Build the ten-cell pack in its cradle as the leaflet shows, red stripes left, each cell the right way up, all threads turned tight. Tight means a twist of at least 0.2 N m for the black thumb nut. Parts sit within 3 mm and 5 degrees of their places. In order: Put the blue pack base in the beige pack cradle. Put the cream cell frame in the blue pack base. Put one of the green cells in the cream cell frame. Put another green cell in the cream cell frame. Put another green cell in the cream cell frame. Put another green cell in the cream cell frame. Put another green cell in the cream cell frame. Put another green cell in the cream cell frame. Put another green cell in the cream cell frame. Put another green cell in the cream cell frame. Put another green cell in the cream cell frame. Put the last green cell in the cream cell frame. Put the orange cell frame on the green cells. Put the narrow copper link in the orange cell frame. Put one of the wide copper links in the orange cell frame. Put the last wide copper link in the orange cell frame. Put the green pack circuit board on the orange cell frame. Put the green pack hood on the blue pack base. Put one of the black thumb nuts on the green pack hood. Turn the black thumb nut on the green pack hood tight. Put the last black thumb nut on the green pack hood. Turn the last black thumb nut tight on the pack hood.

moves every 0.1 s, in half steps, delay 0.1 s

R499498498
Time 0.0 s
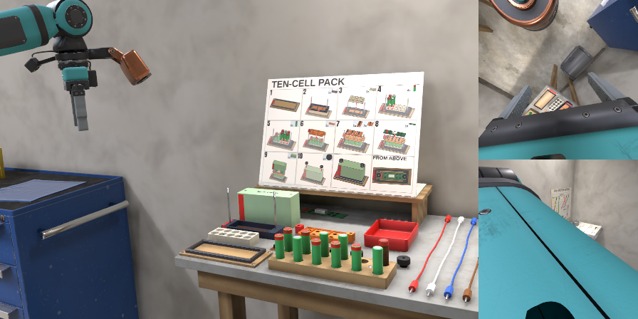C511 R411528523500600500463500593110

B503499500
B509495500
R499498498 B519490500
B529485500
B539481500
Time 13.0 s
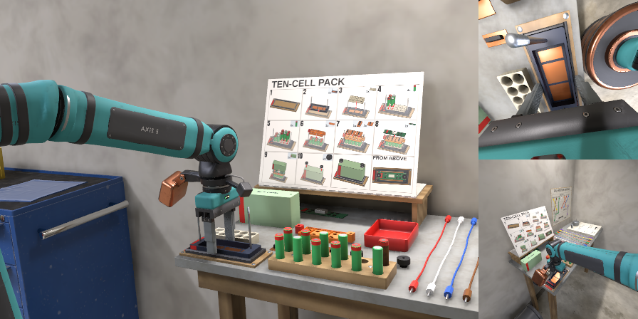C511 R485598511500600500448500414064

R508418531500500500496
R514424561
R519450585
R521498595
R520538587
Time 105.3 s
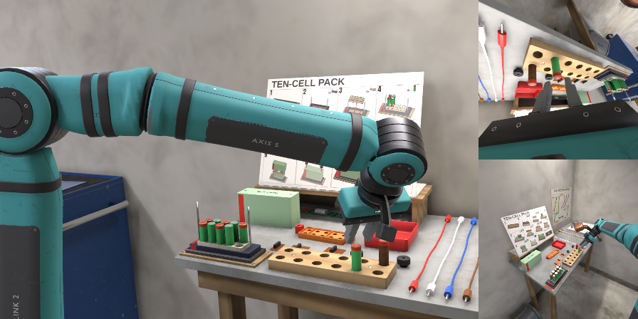C511 R550582466489579561402500482026

hold
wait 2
R496502501
R496508501
R497518503
R497526503
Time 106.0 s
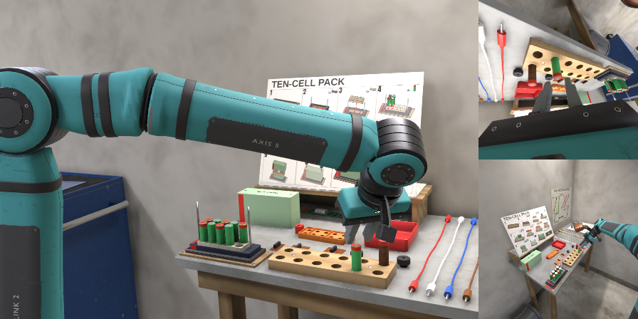C511 R550583467489579561402500482026

R496530501
R498530501
R497520499
hold
hold
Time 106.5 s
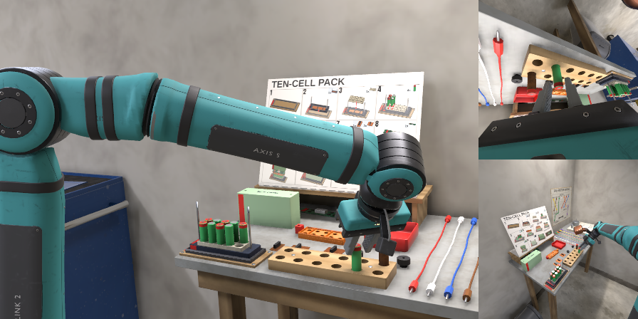C511 R550588467489579561402500482026

hold
R498498501500500500487
hold
hold
R498498501500500500493
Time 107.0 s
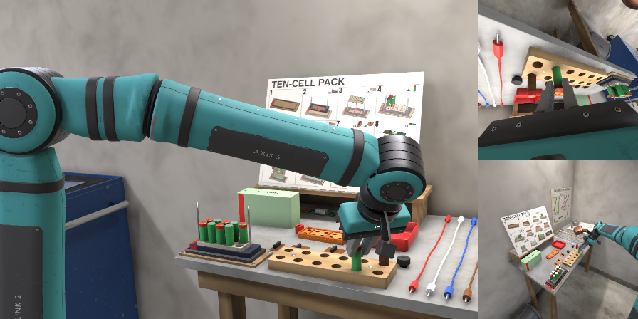C511 R550588467489579561402500482017

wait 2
R498486501
R498470501
R496438501
R493408505
R478388515
R459380526
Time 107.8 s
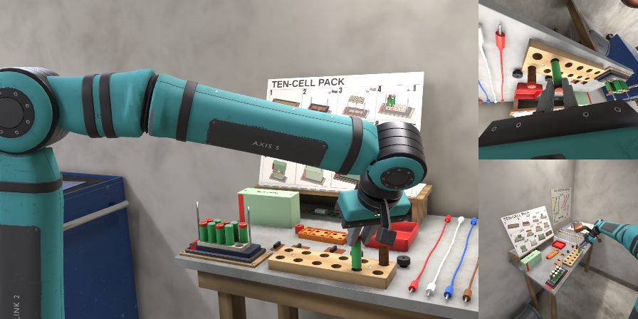C511 R550579467489579561402500482017

R433390543
R412402555
R396422565500500500500
R388438570
R383452574
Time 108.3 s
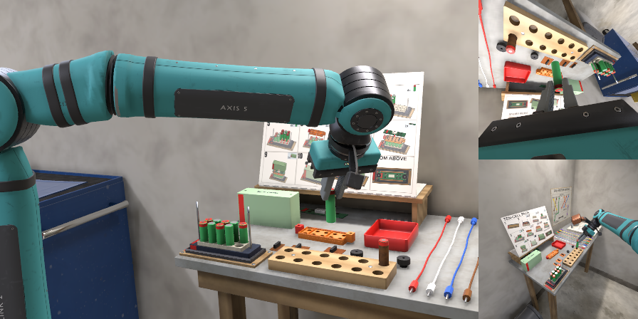C511 R535560476489579560402500482017

R379462576
R377470576
R377478576
R379486576
R382494572
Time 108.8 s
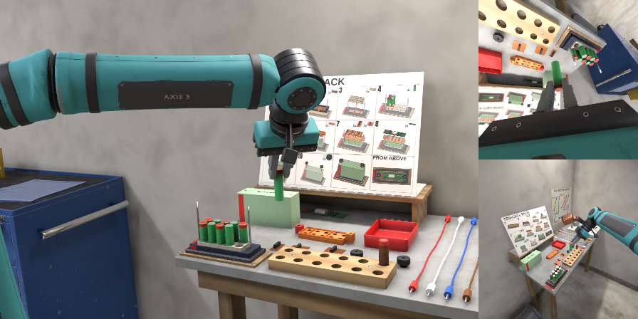C511 R512554491489579560402500483017

R399502562
R421510547
R451530529
R473550514
R489580504
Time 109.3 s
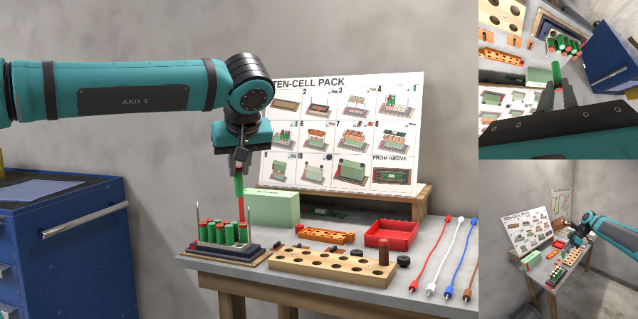C511 R496555501489579560402500482017

R496602500
R497608499
R497598499
R497574499
R497548499
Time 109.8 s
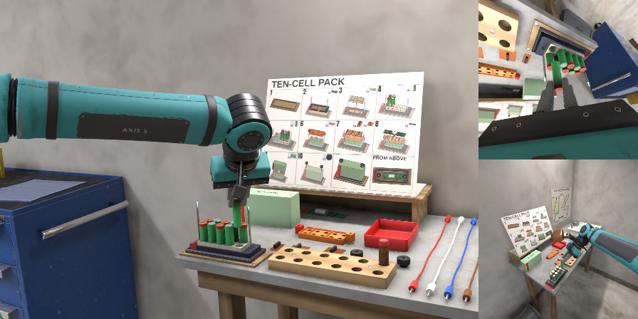C511 R495573502489579561402499482017

R497526499
hold
hold
hold
hold
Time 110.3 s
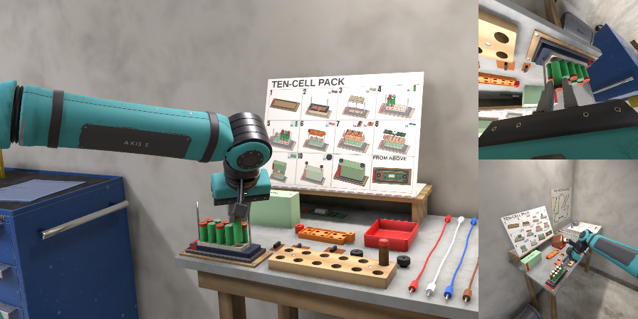C511 R495580502489579560402500482017

hold
R499498498
R499498496
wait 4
R497502499
R497508499
R497514499
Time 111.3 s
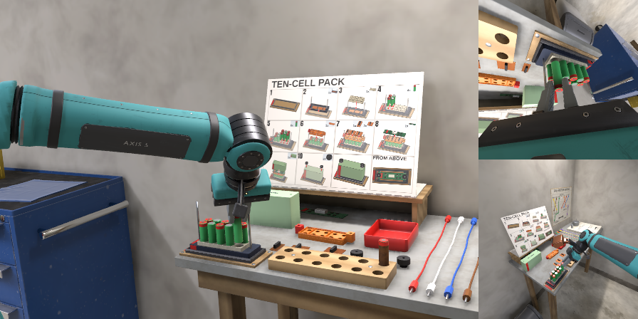C511 R495580501489579560402500482017

R497518499
R497524499
R498528501
R497528499
R497524499
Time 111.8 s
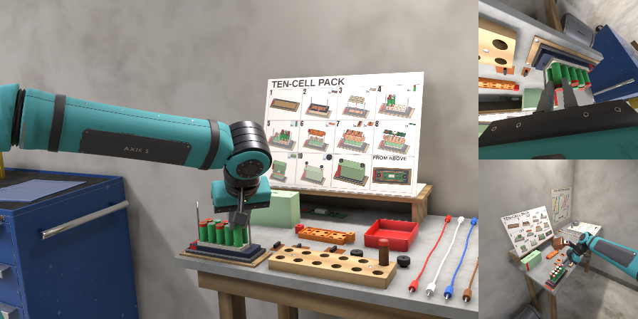C511 R495585501489579560402500482017

R499516498
hold
hold
hold
R496498500500500500510
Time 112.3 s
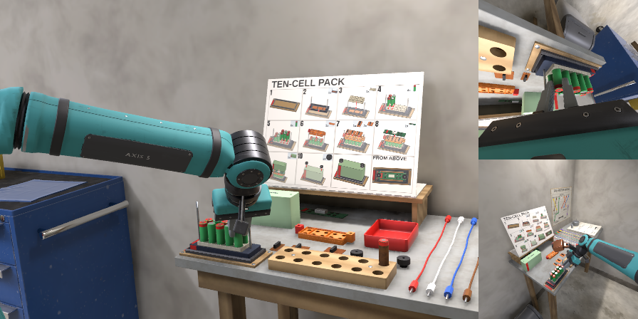C511 R495587501489579561402500482017

R495498498500500500506
hold
R496498500
hold
hold
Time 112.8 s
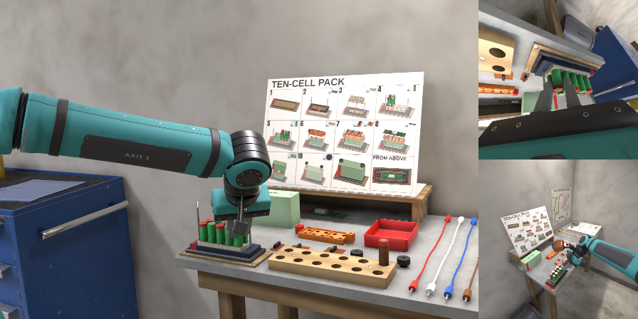C511 R494588501489579561402499482023

hold
hold
R499490498
R499478498
R499452498
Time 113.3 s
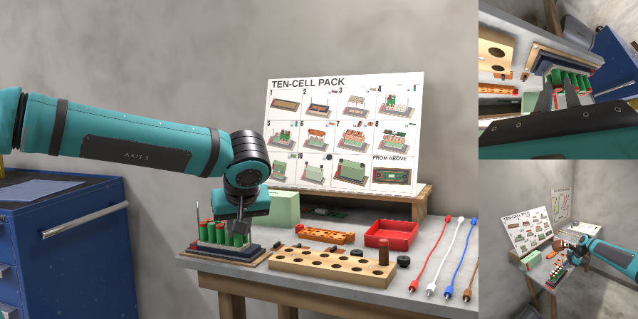C511 R494587501489579561402499482023

R497426499
R497398499
R498384501
R500394500
R504416500500498500500
